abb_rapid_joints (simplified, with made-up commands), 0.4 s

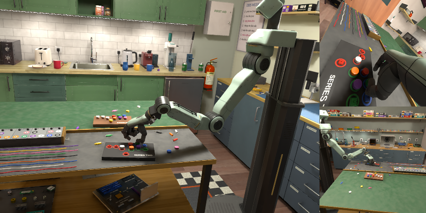R joints -26 31 86 -28 -86 39, 722 216 38, 6 -2 -100, 94 -33 7, 16, tips 22 32 127, 23 82 131, 8 52 89, -14 48 80. Torso joints 607. Base. Camera 613 1391 630, -1 -95 -31, -100 -1 7
MoveAbsJ [-25.7,30.7,86.4,-27.6,-86.2,39.0], v10, fine, tool0;
g_MoveTo 16.0;
Set_thumb [22.3,32.0,127.1];
Set_index [22.7,81.8,130.6];
Set_middle [8.3,52.5,89.2];
Set_ring [-13.6,48.5,79.9];
Set_torso [606.8];
Set_base [0.0,0.0,0.0];

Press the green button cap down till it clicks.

MoveAbsJ [-25.6,29.6,83.4,-27.7,-82.5,40.9], v40, fine, tool0;
g_MoveTo 17.7;
Set_thumb [21.8,30.2,130.1];
Set_index [22.4,81.8,130.6];
Set_middle [8.3,52.5,89.3];
Set_ring [-13.6,48.5,80.0];
